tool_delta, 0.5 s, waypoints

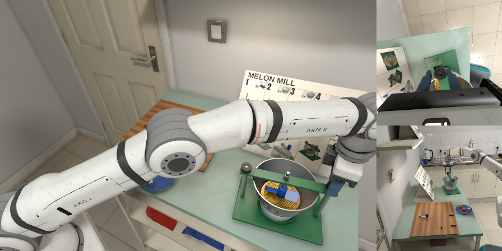R 323 519 326, 1 100 0, -53 0 -85, 38. Base. Camera 693, -6 66 75, 100 8 0

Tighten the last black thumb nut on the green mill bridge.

R500500500500500370500 B500500500
